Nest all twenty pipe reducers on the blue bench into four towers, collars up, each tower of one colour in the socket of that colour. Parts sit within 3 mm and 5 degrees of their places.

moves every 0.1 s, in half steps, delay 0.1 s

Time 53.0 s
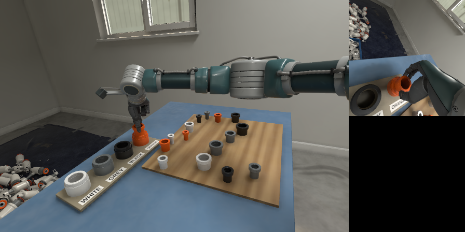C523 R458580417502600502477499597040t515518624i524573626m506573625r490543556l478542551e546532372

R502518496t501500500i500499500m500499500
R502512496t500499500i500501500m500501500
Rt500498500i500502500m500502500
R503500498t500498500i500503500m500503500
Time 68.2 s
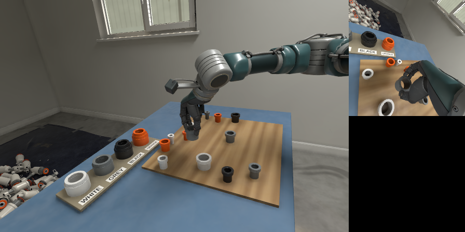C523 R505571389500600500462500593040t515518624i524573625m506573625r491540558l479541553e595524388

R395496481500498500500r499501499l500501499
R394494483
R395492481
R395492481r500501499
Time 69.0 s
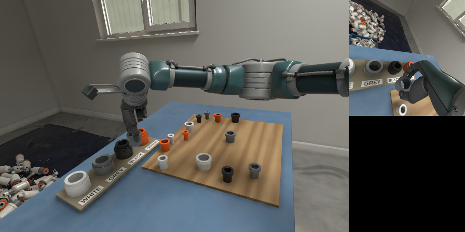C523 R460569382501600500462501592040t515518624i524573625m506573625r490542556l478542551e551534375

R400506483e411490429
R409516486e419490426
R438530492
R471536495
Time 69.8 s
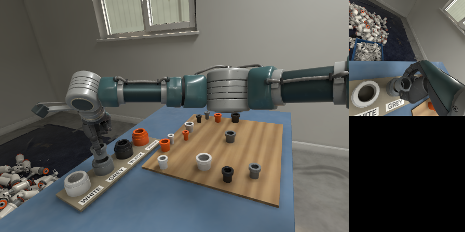C523 R435575378501600500461500592040t515518624i524573625m506573625r490542556l478542551e529533356

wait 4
R503498498
hold
hold
R505506496502500499500
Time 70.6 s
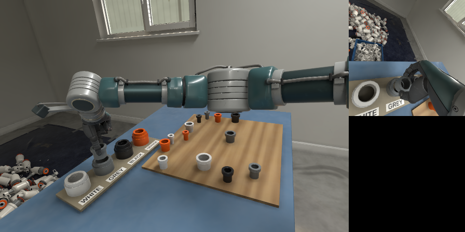C523 R435575378500600500461500592040t515518624i524573625m506573625r490542556l478542551e529533357

R505512496503500498500
R503518498
R500518497
R502522496
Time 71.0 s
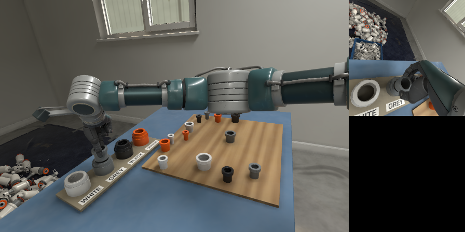C523 R435578378501600502461499592040t515518624i524573625m506573625r490542556l478542551e529534356

R502522496t501511498i499494499m500495498r500501500
R503520498t500504500i500498500m500498500
R503514498t500499500i500501500m500501500r500499500
R503508498t500499500i500501500m500501500r500499500
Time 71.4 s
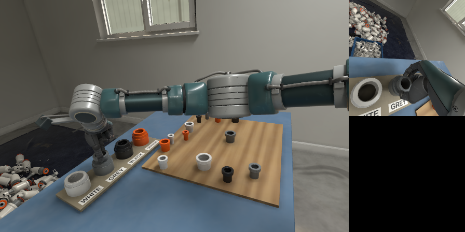C523 R435583378501600502461499592041t515518624i524573626m506573625r490543556l478542551e529536355

R503504498t500498500i500502500m500502500
Rt500498500i500502500m500502500
Rt500495500i500506500m500507500r500500501l500499501
Ri500506500m500509500r500498503l500500503
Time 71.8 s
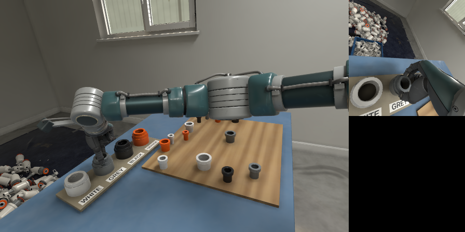C523 R435584378501600502461499592045t515515625i524575626m507575625r490542556l478542551e529537355

Rt500497500m500509500r500499506l501498505
R500498497m500503500r500499504l500499503
R502494496m500499500r500500503l501498504
R503474498t500501500r500500502
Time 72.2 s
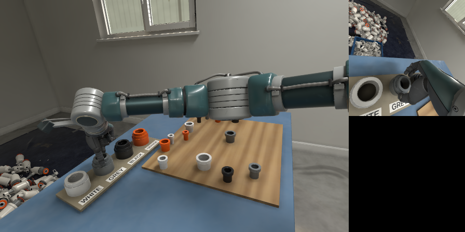C523 R435584378501600502461499592056t515511625i524581626m507584625r490540561l478540556e529537355

R510456497500498500500t500501500r500500502l501499503
R539450495500494500500r500500502
R575458493500492500500i499501500r500500502e566498568
R601474494500490500500r500500502l500500501e589506578
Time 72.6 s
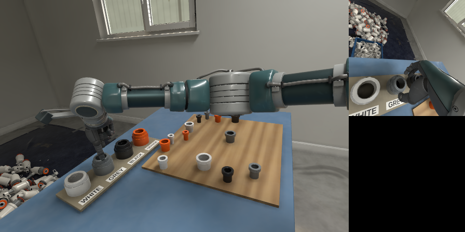C523 R438577377501600502460499592055t515512625i524581626m507582625r490540564l479539559e532535359

R610488492499488498500t500499500e598506573
R611498491499486498500e601508564
R611502491499486498500e604498557
R611502491497486500500
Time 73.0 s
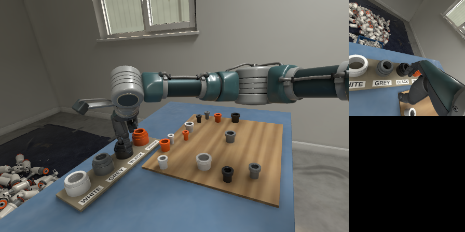C523 R459574377500600502452498588055t515512625i523582626m507582625r490540565l479539560e552536375

R612504493497488500500
R612502493499488498500
R611504491499486498500
R611504491497486500500
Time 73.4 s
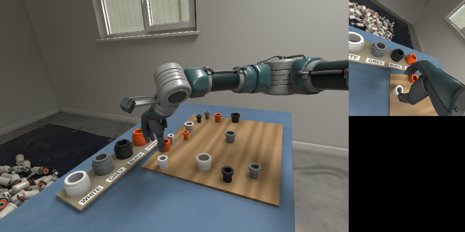C523 R482575376500600502445498583056t515511625i523582626m507582625r490540566l479539560e574534384

R611508491497488500500
R607514492499488498500
R597520492499488498500
R571528494499492498500
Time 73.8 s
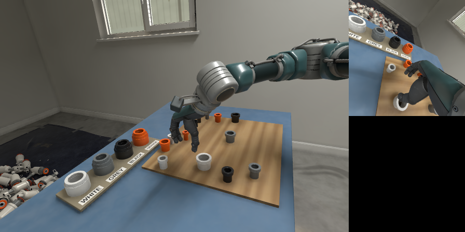C523 R504576375499600501437499578056t515511625i523582626m507582625r490540566l479539560e597524388

R544532495499494498500
R519522495
R506508498
R502500499
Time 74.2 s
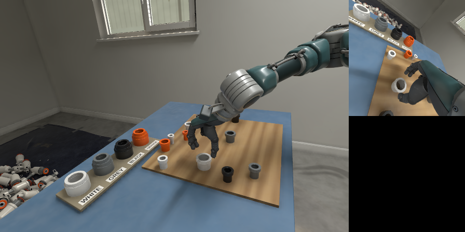C523 R515582374500600501433500575056t515511625i523582626m507582625r490540566l479539560e607517387

hold
R502500499
R500512497
R500524497
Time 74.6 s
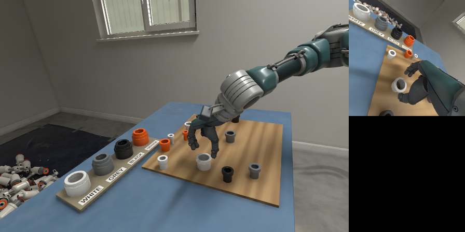C523 R515582374500600501433500575056t515511625i523582626m507582625r490540566l479539560e607517387

R500530497
R500528497t500502500i500498500m500497500
R500518497t500508500i500492500m500492500
R502508499t500512500i500488500m500488500
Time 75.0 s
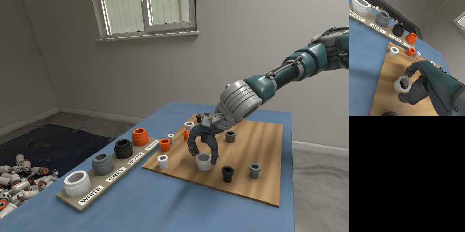C523 R514589374500600501433500575054t515512625i523581626m507580625r490540566l479539560e606519387

Rt500511500i500488500m500489500
Rt500501500i500499500m500498500
Rt501505499i500498499
R500500497t501511498i500496499m500498499r500501498l500501498
R500496497t501515497i499493498m500495498r500500497l501500497
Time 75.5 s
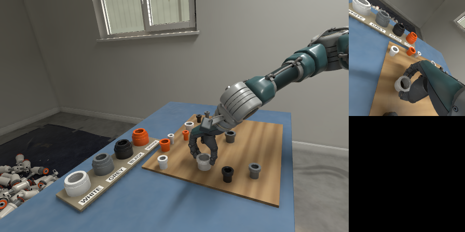C523 R515589374500600501433500575042t515517625i524574626m507573626r490540566l479539560e606519387

R500474497t501513498l501500497
R498448497t501514498i499491499m499492498r500500497l501501497
R482424493r500500497l501500497
R459418489l500500498
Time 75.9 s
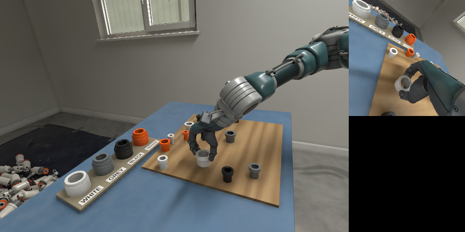C523 R514584374500600501434500575040t515519624i524574625m506573625r490540562l479539556e607518387

R425438484m500494498r500500497l500500498
R398464482e400556503
R384482480i499492498r499501497l500501498e380554493
R383488478
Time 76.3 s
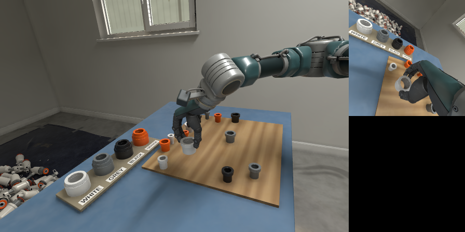C523 R500572372500600500433500575040t515518625i524573626m506572625r491540559l479540554e593526387

R386492476
R387492477r500501499l500501499
R386492479
R384494480e396510456
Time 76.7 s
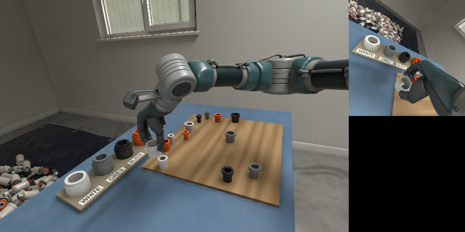C523 R476570367501600500433501575040t515518625i524573626m506572625r490541557l478541552e568534382

R383494478r500501499l500501499
R384492480
R386494479
R386496479
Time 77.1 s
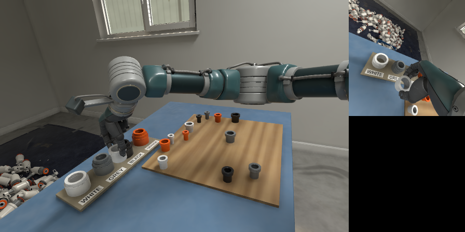C523 R452569363501600500433501575040t515518625i524573625m506572625r490542556l478542551e546536371

R389506479501498504500
R397516483
R429530489
R462538493
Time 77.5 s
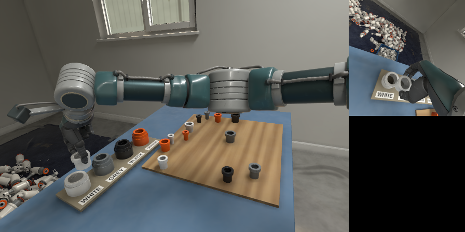C523 R428570359501600500433501574040t515518625i524573625m506572625r490542556l478542551e527533355

R490528500
R500512503
hold
hold
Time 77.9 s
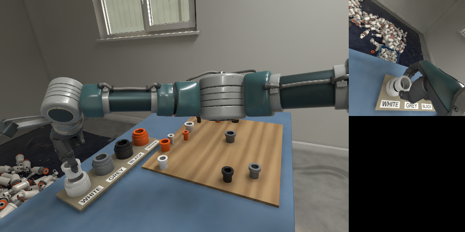C523 R423575358500600500433500574040t515518625i524573625m506572625r490542556l478542551e524534349

R500506497
R500512497e494498495
R502518499
R502518499
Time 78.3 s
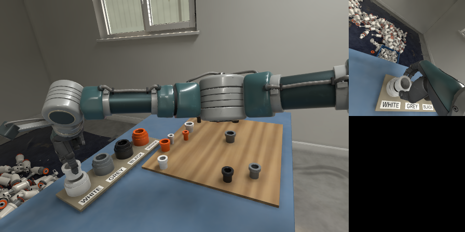C523 R423577358500600500433500574040t515518625i524573625m506572625r490542556l478542551e524534349

R503522498
R502522496t501511498i499494499m500496499r500501500
R503518498t500504500i500498500m500499500r500501500
R503514498t500499500i500501500m500501500r500499500
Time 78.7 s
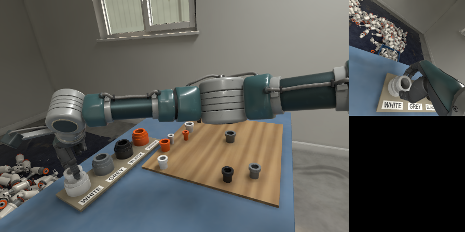C523 R423582358500600500433500574040t515518625i523573625m506572625r490542556l478542551e524536349

R503508498t500499500i500501500m500501500r500499500
R502504496t500498500i500502500m500502500
Rt500498500i500502500m500503500
Rt500495500i500506500m500507500r500500501l500499501
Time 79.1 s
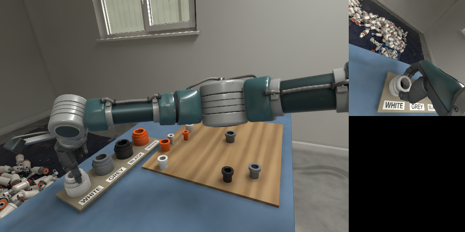C523 R423584358500600500433499574044t514516625i524575626m506574625r490542556l478542551e524537349

R502500499i500506500m500509500r500499504
Rt501497500m500508500l501498505
Rt501500500m500503500r500499507l501499503
R503494498m500500501l501499506
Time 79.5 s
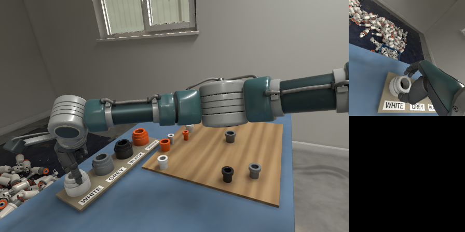C523 R423584358500600500433500574055t514511625i524581626m506582625r490541559l478541552e524537348

R503476498m500499501r500500504l500499504
R508458501500502500500m500499500l500499504
R532450519500506500500r500500502
R559454538500510500500t500503500i500497500m500497500
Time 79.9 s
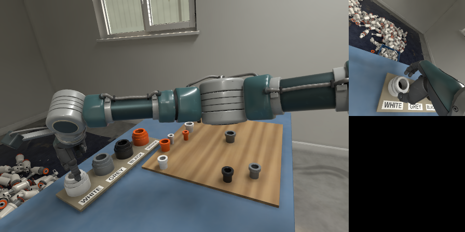C523 R423580358500600500433500574055t515512625i524581626m506582626r490541564l478539558e524536349

R578468554500512500500i500499500m500498500
R586484558499512498500t500507499i500496499m500496499r500500499l500500499e565500569
R588494559499512498500t500500499i500499500m500499500r499500500l501500500
R589496561500512500500t500504499i500496499m500497499
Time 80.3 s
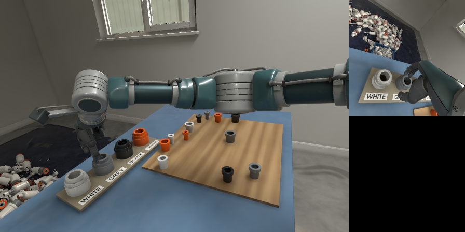C523 R439573370500600500440500580047t515517624i524578625m506579625r490540565l478539559e539536366

R590500560502512499500t500498500i500501500m500500501r500500501l500500501
R589500561500514497500i500501500
R588500559499514498500m500501500
R588498559499512498500
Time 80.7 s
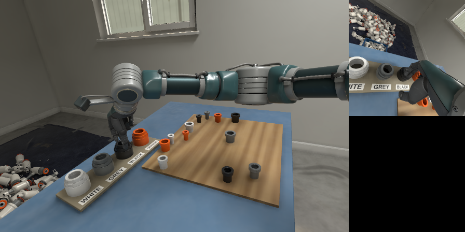C523 R455573382500600501447499585047t515516624i524578625m506578626r490540566l478539560e551536374

R589500558500512500500
R588506559500514500500e580484532
R582516556500512500500
R572526548499510498500
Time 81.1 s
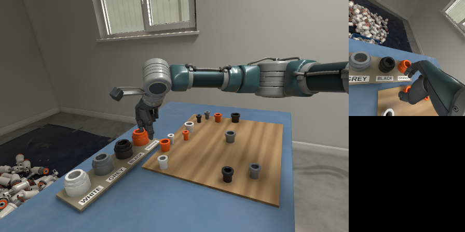C523 R473574395499600501455499589048t515515624i524578625m506579625r490540566l478539560e568534382

R547538529499508498500
R522540513
R506526501
R502508499
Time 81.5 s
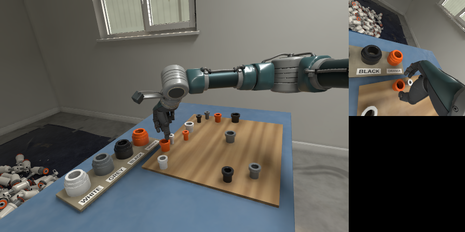C523 R483582402500600500460500592048t515515624i524578625m506579625r490540566l478539560e578534385

hold
hold
R502510499
R500524500
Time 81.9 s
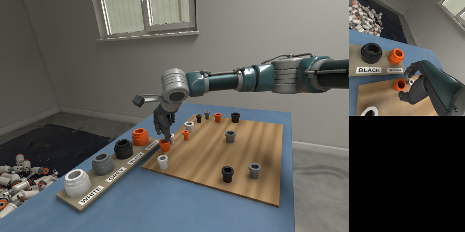C523 R483583402500600500460500592048t515515624i524578625m506579625r490540566l478539560e578534385

R502530499
R500526497t500503500i500497500m500498500
R502516496t500508500i500492500m500492500
R500508497t500512500i500488500m500489500
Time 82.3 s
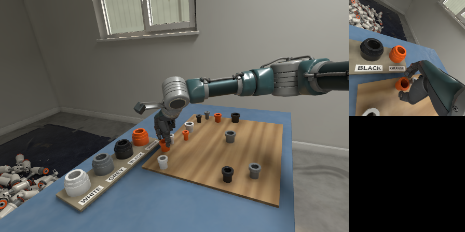C523 R483589402500600500460500592046t515516624i524577625m506578625r490540566l478539560e578536384

Rt500511500i500488500m500489500
Rt500499500i500501500m500501500
Rt500505499i499500499m500501499r500500499l501500499
Rt501511497i499498498m500499498r500500497l501500497
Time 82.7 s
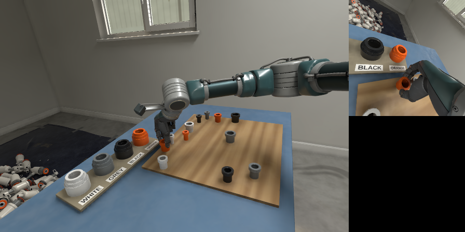C523 R483589402500600500460500592035t515521625i524571626m506571625r490540566l478539560e578536384

R503494498t501512497i499495498m500496498
R503472498t501511498i499492499m500493499r500500497l501500497
R502446499m500493499r500500497l501500497
R496418501
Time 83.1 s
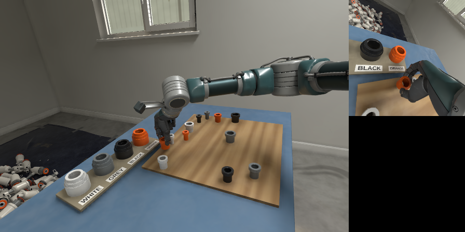C523 R483584402500600500460500592032t515523624i523570625m506570625r490540562l479539556e578535385

R486404505500504500500t501512498r500500497l500500498
R455422524502510499500m500495499r500500497l500500498e442484489
R423456544500516500500
R404484555500518500500t501512497r500501497l500501498
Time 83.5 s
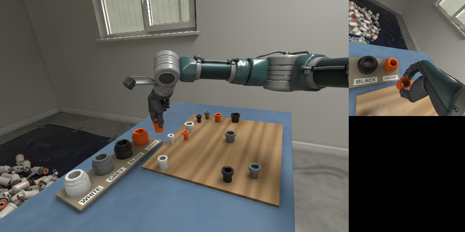C523 R477570406500600500464500593032t515523624i523570625m506570625r491540559l479539553e572532384

R408502555500518500500
R432516539503514500500
R458526524504510502500m500495498r499501499l500501499
R482518513
